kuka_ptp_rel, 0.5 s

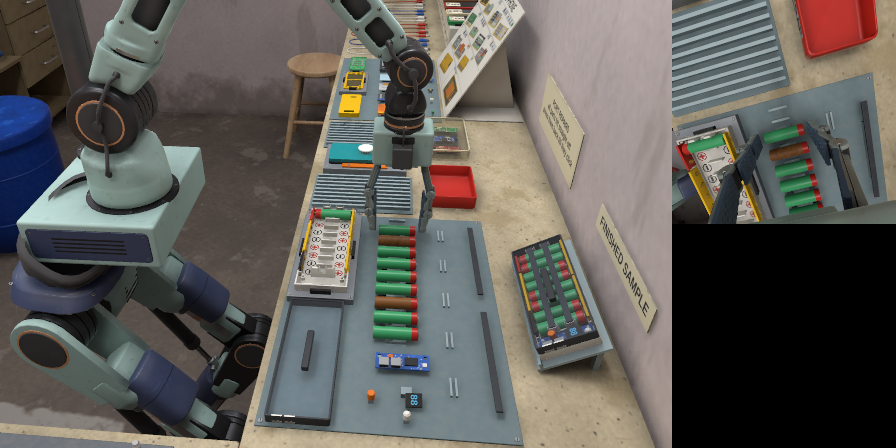R joints 0 27 8 112 -4 41 -79, 475 54 838, 0 1 -100, 100 -2 0, 75. Torso joints 282. Camera 439 -811 1421, -7 82 -57, 100 8 -1

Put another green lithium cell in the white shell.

PTP_REL {A1 0.09, A2 0.00, A3 0.11, A4 0.02, A5 -0.09, A6 0.00, A7 -0.33}
GRIP(54.5)
